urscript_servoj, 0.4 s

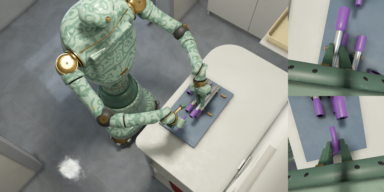R joints 68 14 -66 67 93 -85 155, 580 -18 929, 14 38 -91, 98 6 18, 20. L joints 50 27 -44 85 75 -82 148, 598 131 931, 41 -39 -83, -91 -5 -42, 15. Torso joints 369. Base. Camera 947 -492 2503, -35 26 -90, 74 67 -9
servoj([1.1830, 0.2413, -1.1508, 1.1744, 1.6218, -1.4818, 2.7010]) # right
rq_move(208) # right
servoj([0.8672, 0.4633, -0.7614, 1.4854, 1.3070, -1.4299, 2.5746]) # left
rq_move(221) # left
set_torso([0.369])
set_base([0.000, 0.000, 0.0000])

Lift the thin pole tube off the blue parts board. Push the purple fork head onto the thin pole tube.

servoj([1.2058, 0.2128, -1.1308, 1.0838, 1.6022, -1.4539, 2.6287]) # right
rq_move(255) # right
servoj([0.8670, 0.4563, -0.7654, 1.4920, 1.3010, -1.4318, 2.5850]) # left
rq_move(255) # left
set_base([0.000, 0.000, 0.0001])
